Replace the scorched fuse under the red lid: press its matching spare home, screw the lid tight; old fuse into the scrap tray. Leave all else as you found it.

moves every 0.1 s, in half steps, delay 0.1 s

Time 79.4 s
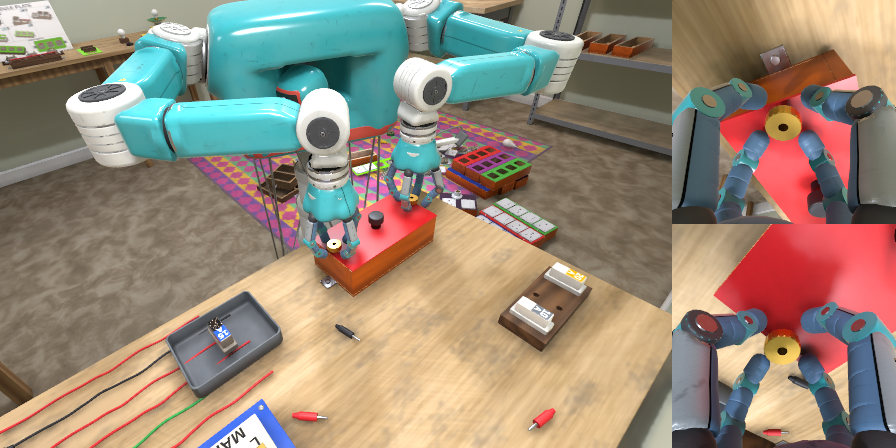C539 R495604364500600500579500439036t500475623i525500623m500525623r476500623e422550371 L530604394500600500597500474036t500525623i524500623m500475623r475500623e594555429

R498498501500444500500 L500496503500442500500
R498498501500478500500
hold
hold
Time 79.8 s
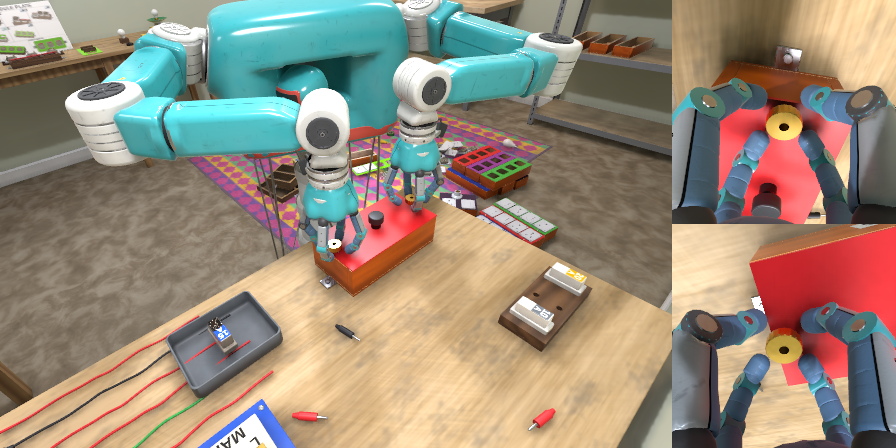C539 R494604364500600500595500470036t500475623i525500623m500525623r476500623e422549371 L531603394500600500600500509036t500525623i524500623m500475623r475500623e594556429

R501498502500504500500t500505500i495500500m500495500r504500500 L500498500500502500500t500496500i496500500m500503500r504500500
R501498502500506500500t500509500i491500500m500491500r509500500 L498498501500506500500t500489500i489500500m500511500r511500500
R500496503500510500500t500510496i486500494m500486494r513500495 L500498503500510500500t500491496i487500495m500512495r513500495
R500496503500520500500t500503500i497500500m500497500r503500500 L500498503500520500500t500497500i498500500m500502500r502500500
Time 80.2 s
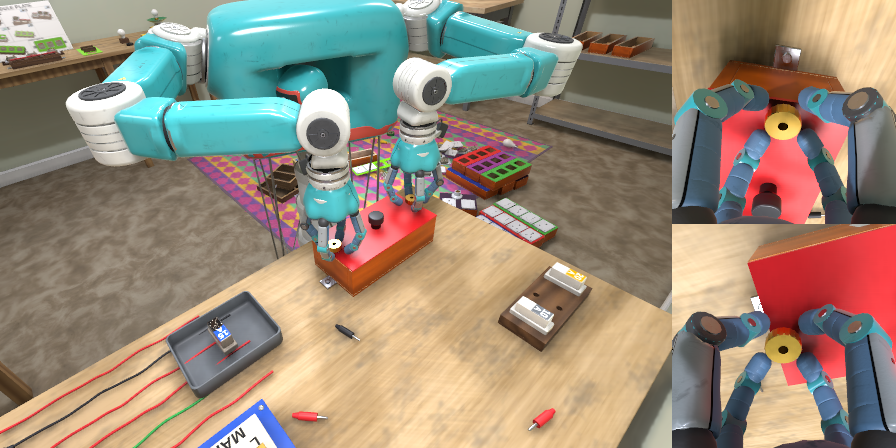C539 R495604364500600500595500467025t500481623i519500623m500519624r480500623e422550371 L531603394500600500600500506025t500518623i519500623m500480623r481500623e594556429

R500496503500552500500t500503499i497500499m500497499r503500499 L498496501500550500500t500497499i497500499m500503499r503500499
R500496503500584500500t500516492i478500488m500479488r522500488 L498496501500584500500t500484492i478500488m500521489r522500488
R498496501500606500500t500528481i463500471m500463471r537500471 L500496503500606500500t500472481i462500471m500537472r537500471
R498496501500616500500t500532475i459500462m500459461r541500461 L500496503500616500500t500468475i459500461m500540463r541500462
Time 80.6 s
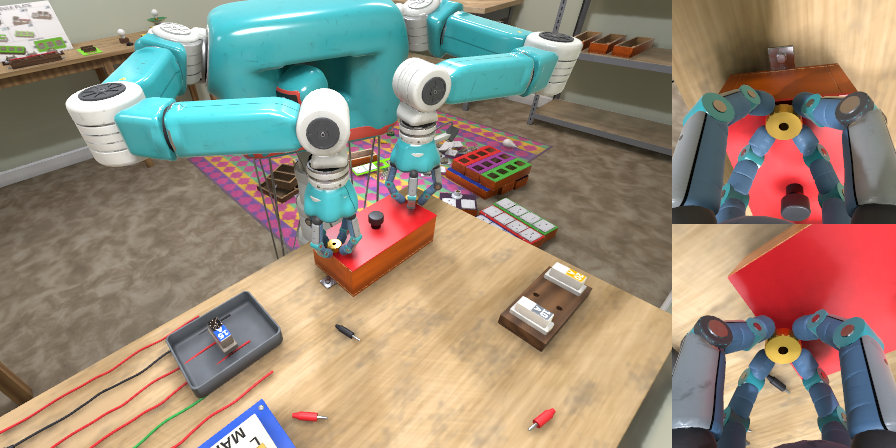C539 R495604364500600500571500429019t500484623i516500622m500516622r483500622e422550371 L531604394500600500593500462019t500516622i516500622m500484622r484500622e594555428

R500496503498620501500m500460462 L500496503500620500500
R500494503500620503500m500460463r540500463 L500496503501620502500i460500462m500539464
R500494503501620502500i461500463 L500496503501620502500i460500463
R500494503500618500500 L500496503500618500500
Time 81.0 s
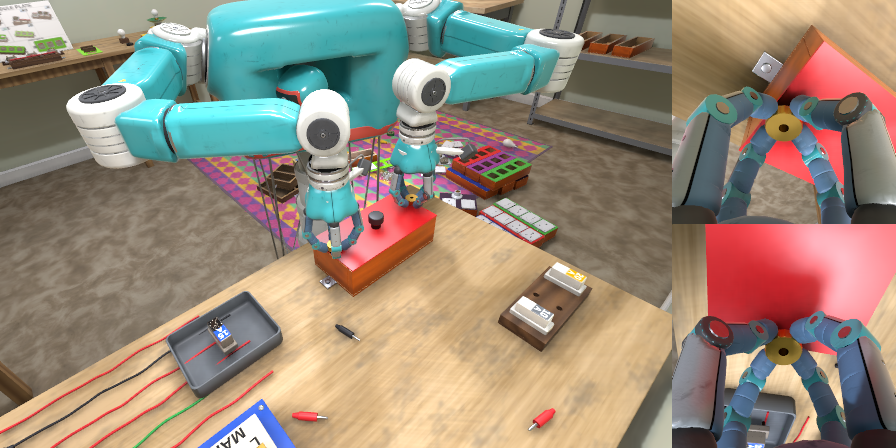C539 R495604364499600500491500400017t500485622i515500622m500515622r484500622e422550371 L531604394500600500530501405017t500515622i515500622m500484621r485500622e594553428

R500494503500620500500e498512501 L500494503500620500500
R500494503500622500500 L500496503500622500500
R500494503500622500500 L500496503501622502500
R500494503498620501500 L500494503501620502500
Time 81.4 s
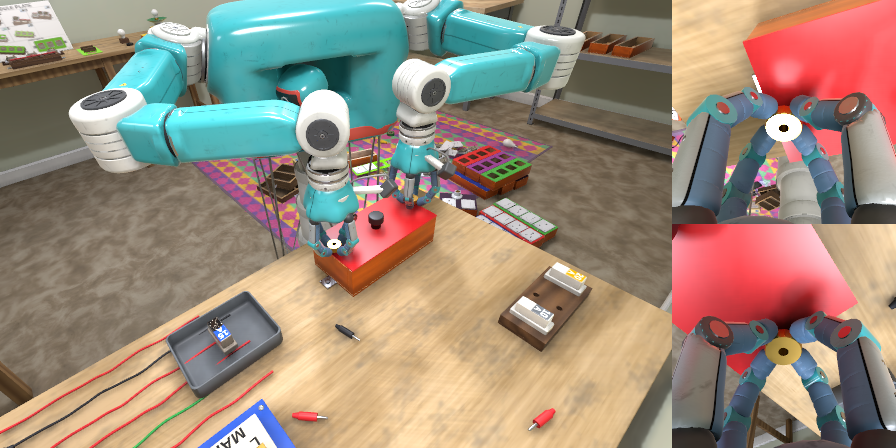C539 R495604364500600500417500445017t500485622i515500622m500515622r484500622e422552371 L530604394501600500445500417017t500515622i515500622m500484621r485500622e594552428

R500494503501620502500 L501496502500620503500
R500494503501620502500 L500496503498620501500
R500494503500620500500 L500494503500620500500
R500494503500620500500 L501496502500620500500
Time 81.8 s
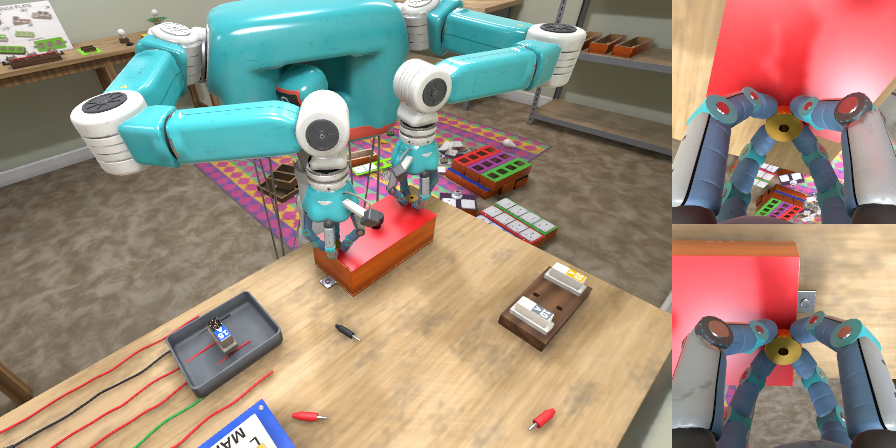C539 R495604364500600500404500530017t500485622i515500622m500515622r484500622e422553371 L530604394500600500401500490017t500515622i515500622m500484621r485500622e594551428

R501494502500618500500 L501496502500618500500
R501496502501618502500 L501494502500618500500
R501494502501622502500 L501496502500622500500
R501494502500622503500 L501496502501622502500
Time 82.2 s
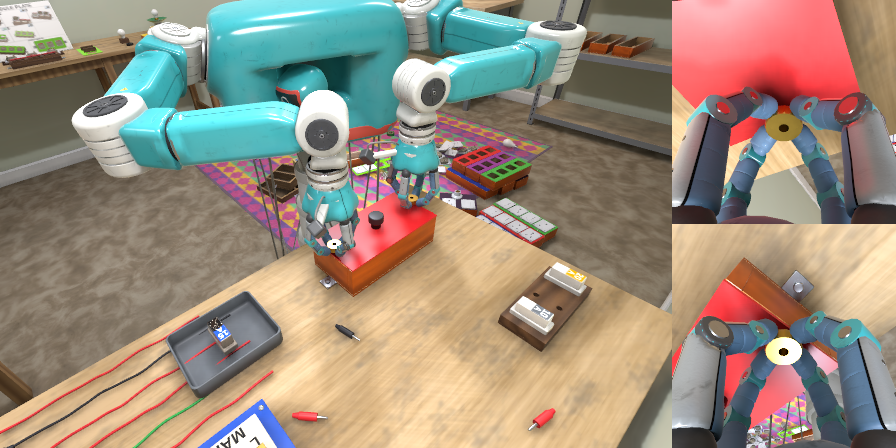C539 R495605364500600500462500592017t500485622i515500622m500515622r484500622e422555372 L530604394500600500429500570017t500515622i515500622m500484621r485500622e594550428

R501494502498620501500 L501494502500620500500
R501494502500618500500 L501494502500618500500
R500494500500620500500e501516502 L500496500500620500500
R500496500500618500500 L500496500500618500500
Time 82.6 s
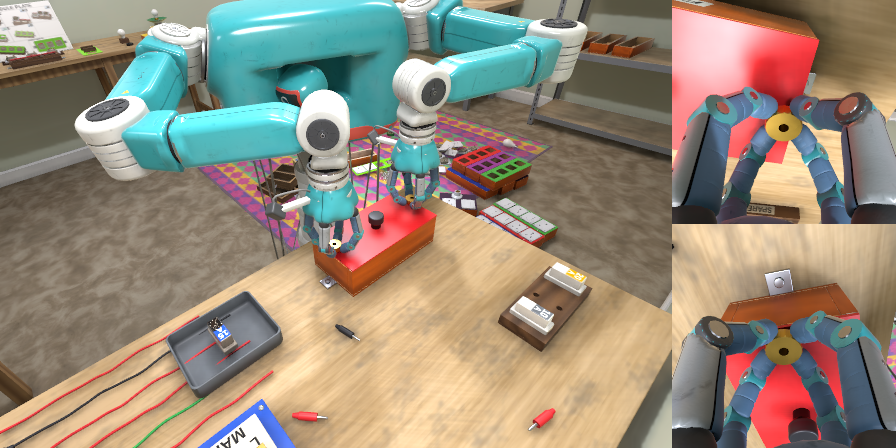C539 R495605364500600500547500588017t500485622i515500622m500515622r485500622e422557372 L531604394500600500509500600017t500515622i515500622m500484621r485500622e594550428

R500496500500612500500 L501494502500610500500
R500494500500596500500 L500494500500594500500
R500494500498558501500 L500496500500558500500
R498494501498520501500 L498494501500522500500
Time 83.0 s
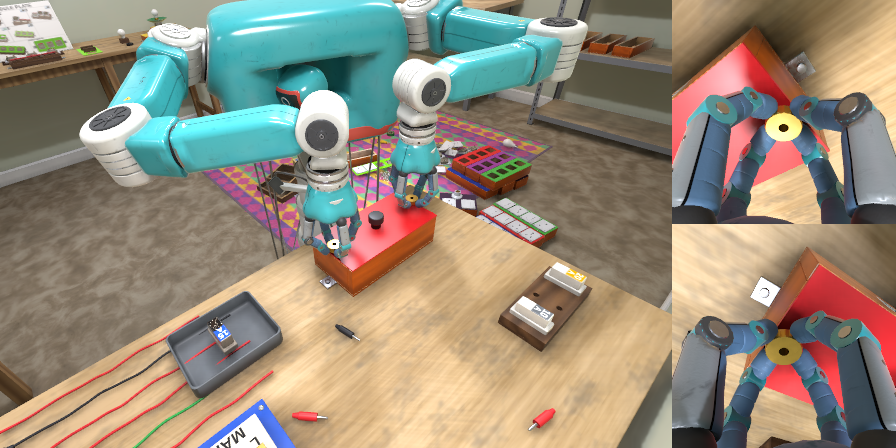C539 R495605364500600500595500532017t500485622i515500622m500515622r485500622e422559372 L531604394500600500574500567017t500515622i515500622m500484621r485500622e594549428

R498494501500504500500
hold
Rt500524484i467500474m500467474r533500474 Lt500476483i467500474m500532475r533500474
R500494500500496500500t500509496i487500494m500487494r513500494 L501496502500498500500t500491496i487500494m500513494r513500494
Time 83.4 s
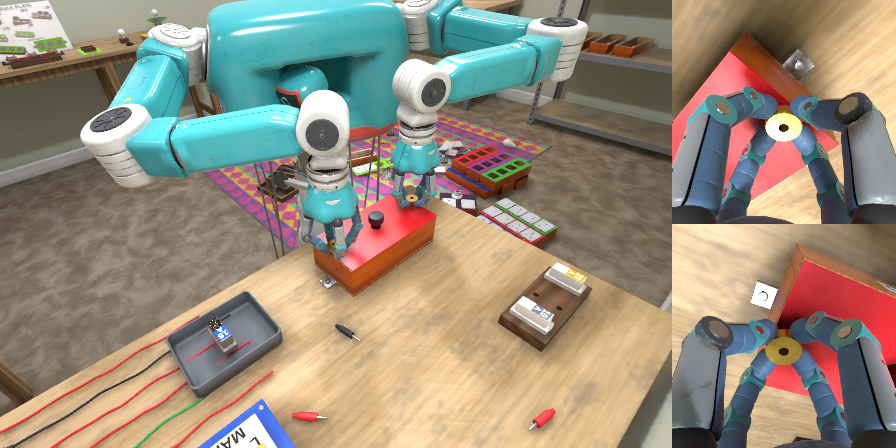C539 R495605364500600500596500528017t500485622i515500622m500515622r484500622e422559372 L531604394500600500577500564017t500515622i515500622m500484621r485500622e594549428

R500496500500494500500t500499500i501500500m500501500r499500500 L501496502500494500500t500501500i501500500m500499500r499500500
R498496501500490500500t500498500i501500500m500502500r498500500 L500496503500490500500t500502500i502500500m500498500r498500500
R498496501500480500500t500497499i502500499m500502499r497500499 L498496501500480500500t500503500i502500500m500498500r497500500
R500498503500450500500t500497499i503500499m500503499r497500499 L498498501500450500500t500503499i503500499m500497499r497500499
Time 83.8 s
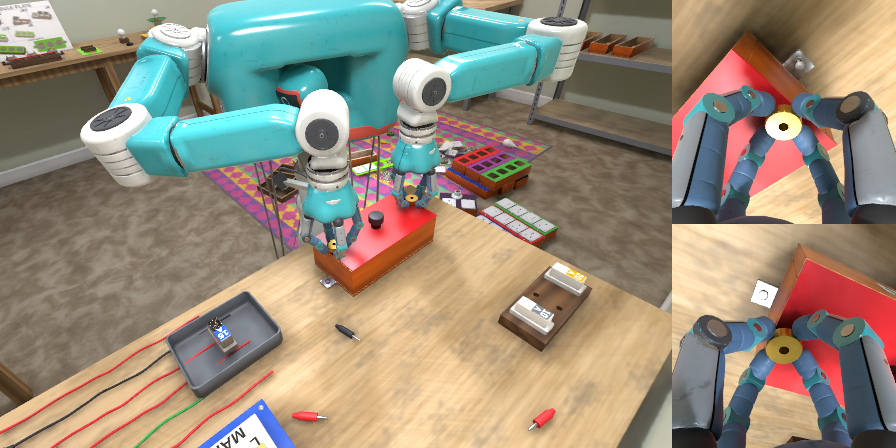C539 R495604364500600500594500534023t500482622i518500623m500518623r482500622e422558372 L531604394500600500573500568023t500518622i518500623m500482622r482500622e594549428

R500498503499416498500t500495500i505500500m500505500r495500500 L500498503500416500500t500505500i505500500m500495500r495500500
R498496501499394498500t500496501i505500501m500505501r495500501 L500498503500394500500t500505501m500496501
R500496500499384498500 L501496502499386498500t500503501i504500501m500497501r496500501
R501498502500380500500t500498501r498500501 L498496501499382498500m500498501
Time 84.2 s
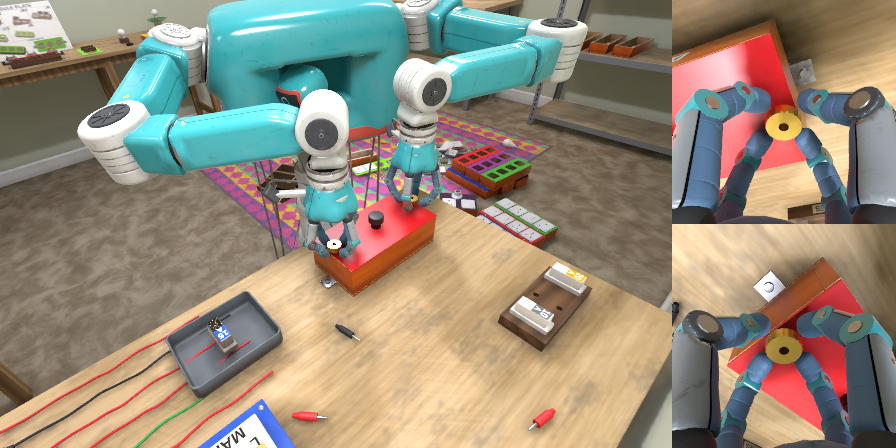C539 R495604364500600500555500583032t500477622i522500623m500522622r478500622e422556372 L531604394500600500518500598032t500523623i523500622m500478622r478500622e594550428

R500498503500380500500 L498498501500380500500t500501500
R500496503499380498500 L500498503500378500500
R498496501499380498500 L500496503499380498500e500496500
R498496501499380498500 L498496501499380498500
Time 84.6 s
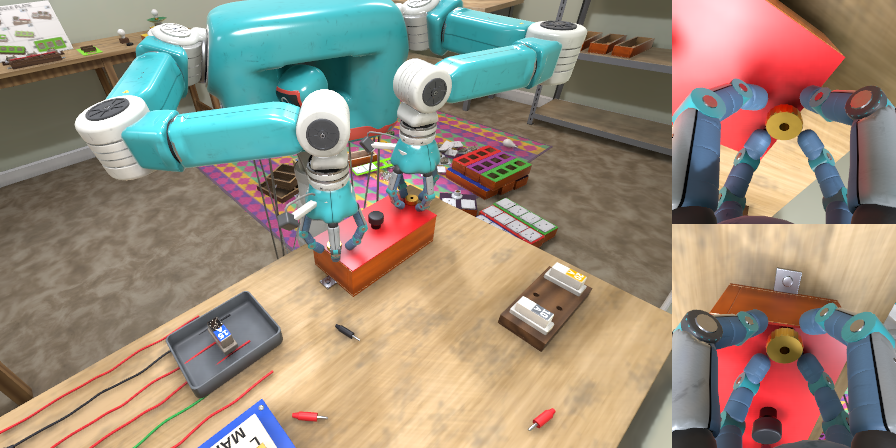C539 R495604364500600500470500595034t500476623i523500623m500523623r476500623e422554372 L531604394500600500435500576034t500524623i524500623m500476623r476500623e594550428

R500496503499380498500 L498496501500380500500
R500498503500380500500 L501498502500380500500
R500498503500380500500 L501498502499380498500
R501498502499380498500 L498498501499380498500
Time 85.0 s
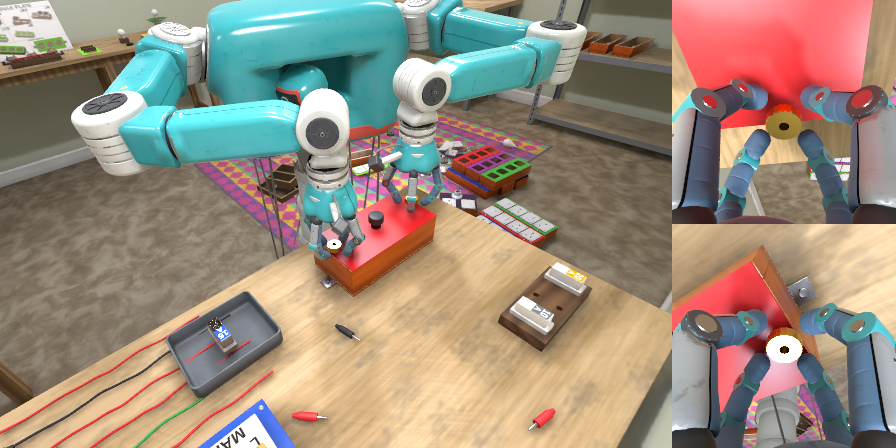C539 R495604364499600500407499537034t500476623i523500623m500523623r476500623e422553371 L531604394500600500400500498035t500524623i524500623m500476623r476500623e594551428

R500496500499380498500 L497498502500380500500
R498496501499380498500 L500498503500380500500
R500496503500380500500 L501496502499380498500
R500498503500380500500 L500496503499382498500
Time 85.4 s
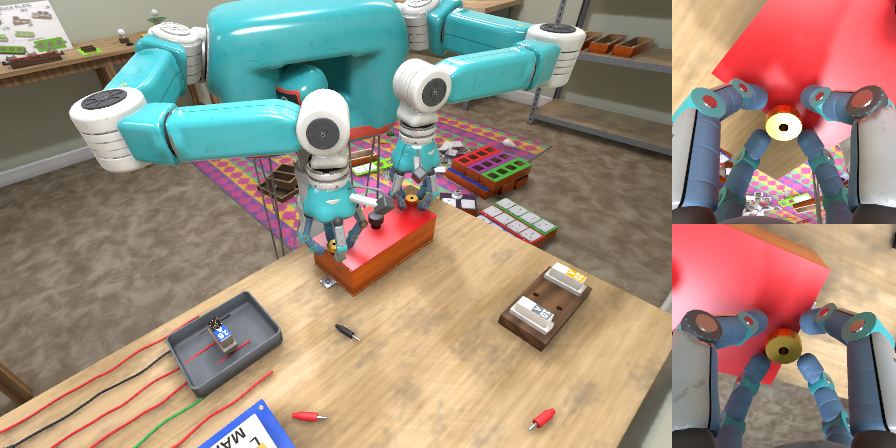C539 R495604364500600500413500451034t500476623i523500623m500523623r476500623e422552371 L531604394500600500438500421035t500524623i524500623m500476623r476500623e594552428

R498498501500380500500 L498496501500380500500
R498498501499382498500 L498498501500380500500
R501496502500380497500 L498498501499380498500
R501496502500380500500 L500498503499380498500
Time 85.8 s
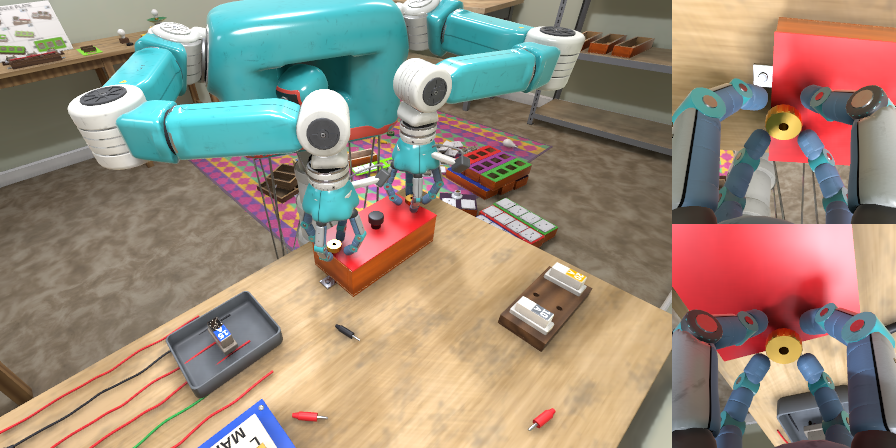C539 R495604364500600500482500402034t500476623i523500623m500523623r476500623e422551371 L530604394500600500522500402035t500524623i524500623m500476623r476500623e594553428

R498496501500380500500 L501496502500380500500
R498498501500380500500 L501496502500380500500
R498498501499382498500 L498498501499382498500
R501496502499388498500 L498498501499390498500
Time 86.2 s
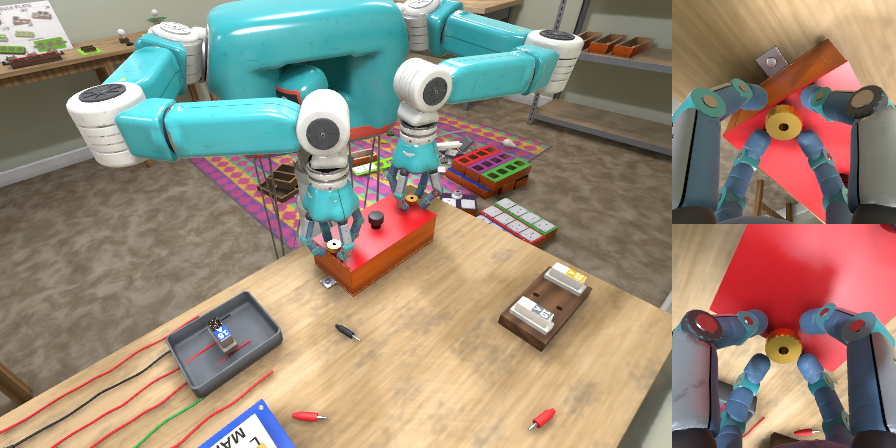C539 R495604364500600500565500424034t500476623i523500623m500523623r476500623e422550371 L531604394500600500589500455035t500524623i524500623m500476623r476500623e594555429

R501496502500404500500 L500496503500406500500
R500496503500444500500 L500496503500442500500
R498498501500480500500
L498498501
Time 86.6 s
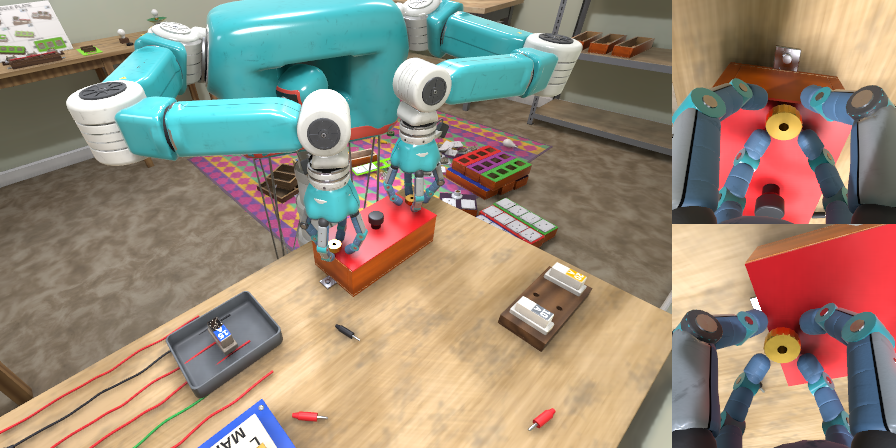C539 R495604364500600500595500470034t500476623i523500623m500523623r476500623e422549371 L531604394500600500600500510035t500524623i524500623m500476623r476500623e594556429

hold
R500496503t500504500i496500500m500497500r503500500 Lt500496500i496500500m500504500r503500500
R500496503500502500500t500509500i492500500m500492500r508500500 L500498500500502500500t500489500i490500500m500510500r510500500
R500496503500506500500t500509497i487500495m500487495r513500495 L500496503500506500500t500492497i487500495m500512495r512500495
